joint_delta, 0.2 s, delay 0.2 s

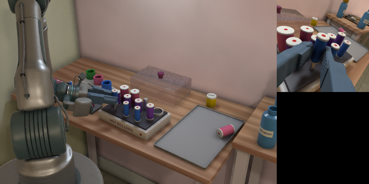R joints -50 42 130 -82 76 -9, 447 124 103, 66 -70 -25, -72 -69 2, 20. Torso joints 112. Base. Camera -367 -624 780, 68 53 -51, 60 -80 -2

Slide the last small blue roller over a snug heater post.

R501547486492492530480 B500500500
